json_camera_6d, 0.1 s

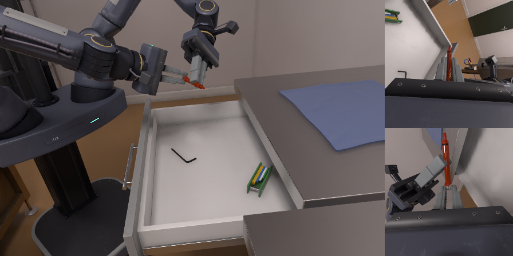R -30 -134 708, 77 6 64, -29 92 26, 10. L 11 -120 672, -13 89 -43, -58 -42 -70, 9. Camera 516, -7 -85 -52
{"right": {"position": [-0.030, -0.134, 0.708], "rotation": [0.570, 0.389, -0.724, -0.292, 0.919, 0.264], "gripper": 0.010}, "left": {"position": [0.011, -0.120, 0.672], "rotation": [0.804, -0.163, -0.572, -0.581, -0.420, -0.697], "gripper": 0.009}}

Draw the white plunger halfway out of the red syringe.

{"right": {"position": [-0.034, -0.137, 0.713], "rotation": [0.572, 0.388, -0.723, -0.290, 0.920, 0.264], "gripper": 0.000}, "left": {"position": [0.012, -0.119, 0.672], "rotation": [0.804, -0.164, -0.572, -0.581, -0.420, -0.697], "gripper": 0.000}}
